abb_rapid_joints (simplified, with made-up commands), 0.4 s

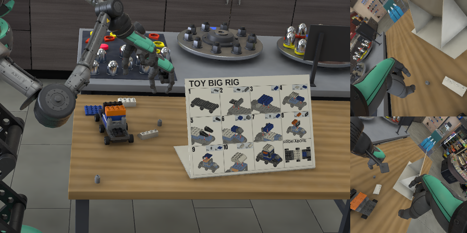R joints 57 22 -44 111 32 -101 43, 500 -40 284, 0 1 -100, 98 18 0, 49, tips 15 3 124, 15 90 125, 6 43 74, -10 40 66, -21 39 60. L joints 90 41 -105 91 51 -54 68, 593 154 130, 0 1 -100, -100 -1 0, 15, tips 15 -26 125, 15 -67 125, 6 -44 75, -10 -40 66, -22 -39 60. Torso joints 305. Base. Camera 350 -1650 969, 15 88 -46, 99 -12 8
T_ROB_R: MoveAbsJ [56.5,21.8,-43.9,111.2,32.2,-101.2,42.7], v10, fine, tool0;
T_ROB_R: g_MoveTo 48.7;
T_ROB_R: Set_thumb [15.2,3.0,124.5];
T_ROB_R: Set_index [15.2,90.2,125.2];
T_ROB_R: Set_middle [6.2,43.2,74.2];
T_ROB_R: Set_ring [-9.8,40.1,65.9];
T_ROB_R: Set_little [-21.2,38.8,59.7];
T_ROB_L: MoveAbsJ [90.0,40.9,-104.8,90.8,51.0,-53.9,67.9], v10, fine, tool0;
T_ROB_L: g_MoveTo 14.5;
T_ROB_L: Set_thumb [14.7,-26.0,124.5];
T_ROB_L: Set_index [15.3,-67.2,125.0];
T_ROB_L: Set_middle [6.1,-43.9,74.7];
T_ROB_L: Set_ring [-10.3,-40.0,66.3];
T_ROB_L: Set_little [-21.7,-39.0,60.0];
Set_torso [305.5];
Set_base [0.0,0.0,0.0];

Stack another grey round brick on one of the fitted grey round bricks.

T_ROB_R: MoveAbsJ [56.4,22.4,-43.6,111.2,32.4,-100.9,42.3], v10, fine, tool0;
T_ROB_R: g_MoveTo 49.0;
T_ROB_R: Set_thumb [15.3,2.6,124.0];
T_ROB_R: Set_index [15.2,90.0,125.2];
T_ROB_R: Set_middle [6.2,43.5,73.9];
T_ROB_R: Set_ring [-10.0,40.0,65.1];
T_ROB_R: Set_little [-20.9,38.7,59.8];
T_ROB_L: MoveAbsJ [83.5,36.3,-106.9,82.8,48.2,-43.1,63.2], v200, fine, tool0;
T_ROB_L: g_MoveTo 14.1;
T_ROB_L: Set_thumb [15.0,-26.0,124.3];
T_ROB_L: Set_index [15.0,-67.7,124.9];
T_ROB_L: Set_middle [6.0,-43.8,74.7];
T_ROB_L: Set_ring [-9.9,-40.0,66.0];
T_ROB_L: Set_little [-21.4,-39.3,59.7];
Set_base [0.1,-0.1,0.0];
